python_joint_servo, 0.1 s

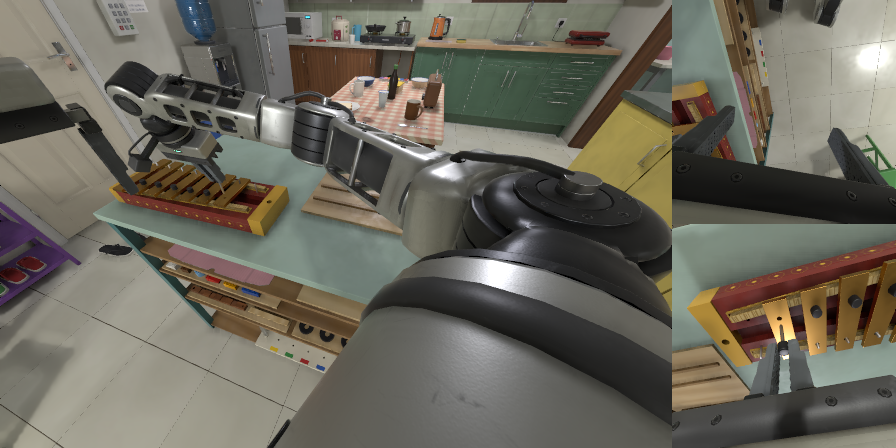R joints 84 22 -71 59 56 -104 97, 605 -241 133, 13 -32 -94, 92 38 0, 12. L joints 117 8 -92 77 -64 97 -109, 428 -21 275, 0 0 -100, 0 100 0, 110. Torso joints 382. Base. Head -51 44. Camera 92 -63 428, 45 -55 -70, -77 -63 0
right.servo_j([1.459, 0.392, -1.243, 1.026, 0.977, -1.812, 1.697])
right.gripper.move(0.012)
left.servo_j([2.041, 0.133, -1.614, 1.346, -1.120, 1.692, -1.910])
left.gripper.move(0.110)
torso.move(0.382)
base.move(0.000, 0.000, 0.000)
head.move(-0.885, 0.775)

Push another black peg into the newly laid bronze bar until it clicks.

right.servo_j([1.452, 0.389, -1.243, 1.029, 0.974, -1.809, 1.704])
right.gripper.move(0.000)
